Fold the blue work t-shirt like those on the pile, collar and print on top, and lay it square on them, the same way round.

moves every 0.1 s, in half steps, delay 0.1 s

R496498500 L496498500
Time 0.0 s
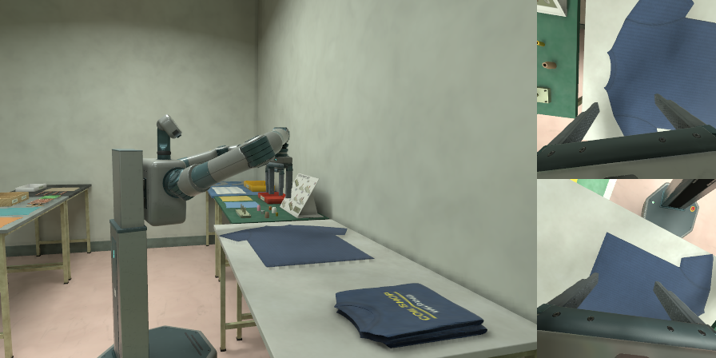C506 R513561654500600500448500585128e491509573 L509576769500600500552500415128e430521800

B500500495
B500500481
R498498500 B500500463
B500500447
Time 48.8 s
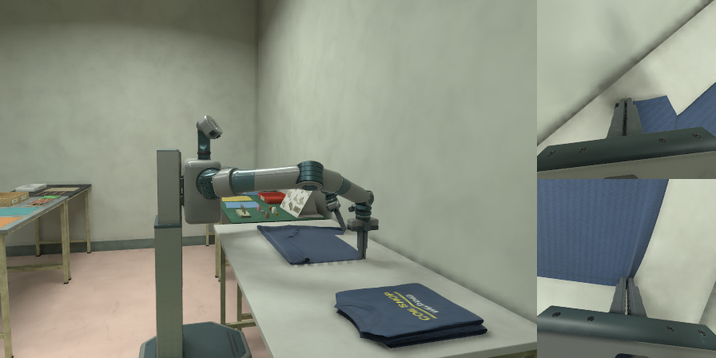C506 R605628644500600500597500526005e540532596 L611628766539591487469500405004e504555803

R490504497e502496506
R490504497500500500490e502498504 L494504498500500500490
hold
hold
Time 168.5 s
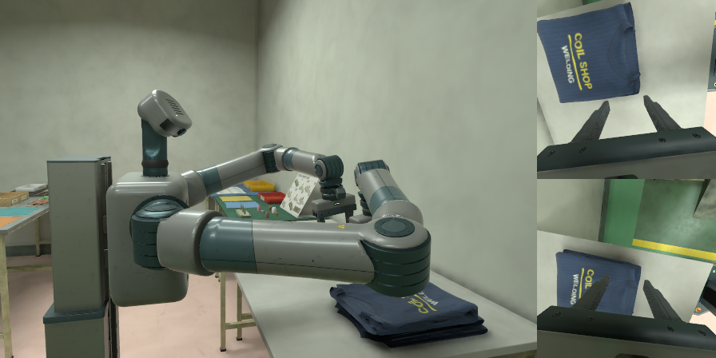C506 R575585471516599504406517471079e550542387 L558585528515599505406516471079e503516597

R509440488500500502500e492442496 L499440516
R509440488500500502514e494454500 L501440516498500502514
R509440488e492452500 L501440518
R509442488500500502512e490448499 L501444516500500502512
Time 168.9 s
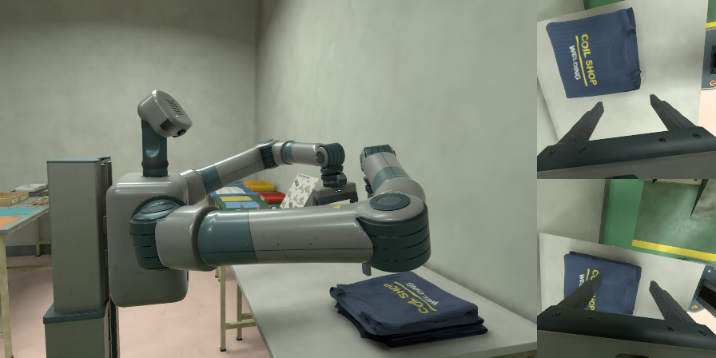C506 R577576469515599504406515471108e549532386 L558576531515599504405515471108e501512598

R509446490e490450499 L499446514
R507448490500500502508e490450501 L499450514500500502508
R504454492e494462506 L499456512
R504462492e494472502 L499464510
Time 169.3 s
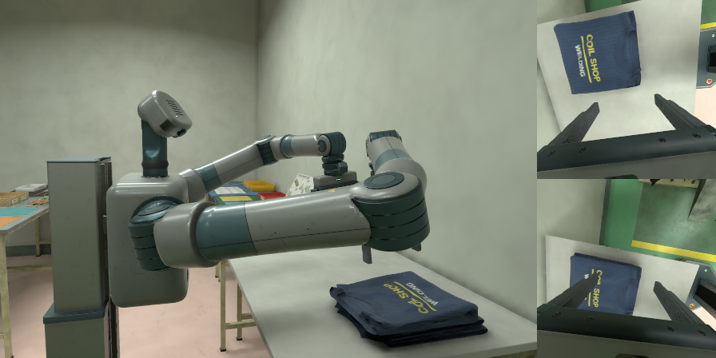C506 R578568467514599504405514471128e547524386 L559568533513599504405514471128e499508598

R502474496 L500474506
L498484504
hold
hold
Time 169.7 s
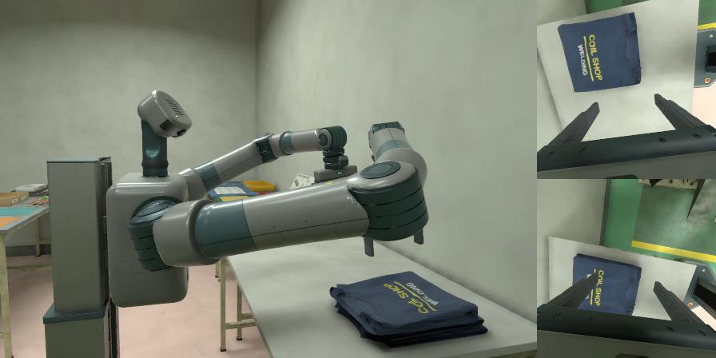C506 R579564467513599504405514471128e546520386 L559564534513599504405514471128e498506598

hold
hold
hold
hold
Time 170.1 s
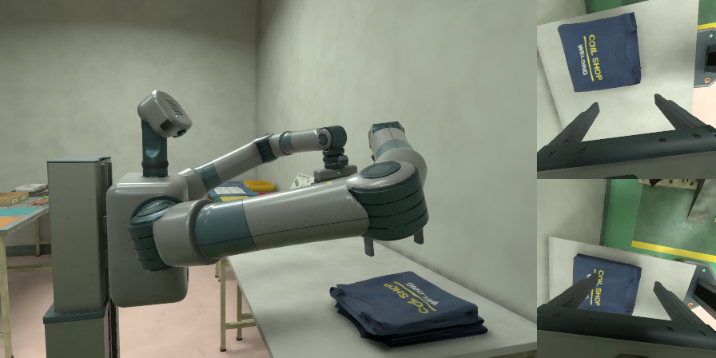C506 R579564467513599504405514471128e546520386 L559564534513599504405514471128e498506598

hold
hold
hold
hold
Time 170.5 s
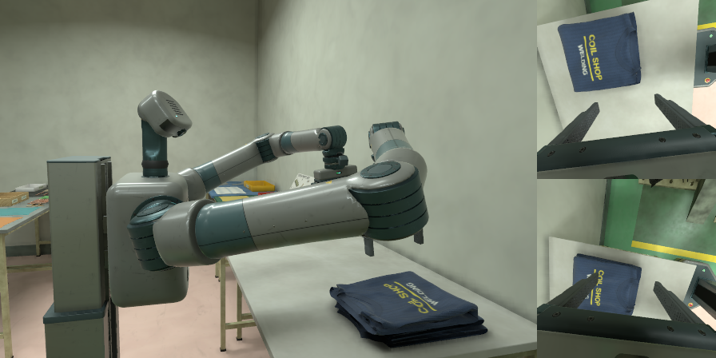C506 R579564467513599504405514471128e546520386 L559564534513599504405514471128e498506598

done
